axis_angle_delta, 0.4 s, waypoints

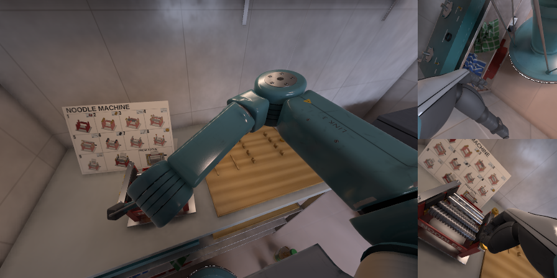R 366 7 971, 0 0 -100, 98 -20 0, 0, tips 24 49 118, 23 54 123, 6 64 125. L 25 337 609, -38 27 -89, -88 21 44, 96, tips 15 12 123, 21 -106 124, 4 -106 125. Base. Head -17 43. Camera 152 -23 1358, 69 -22 -69, -30 -95 0

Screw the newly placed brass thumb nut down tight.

right position: -0.3 -0.2 0.0; rotation: -0.39 0.92 0.04 0.4; gripper: 2.0; thumb: -1.1 -2.1 0.6; index: 0.1 0.6 0.1; middle: 0.1 0.5 0.0
left position: 0.0 -0.1 0.0; rotation: 0.71 -0.71 -0.04 0.1; thumb: 0.0 0.0 0.0
base: 0.0 0.0 0.0
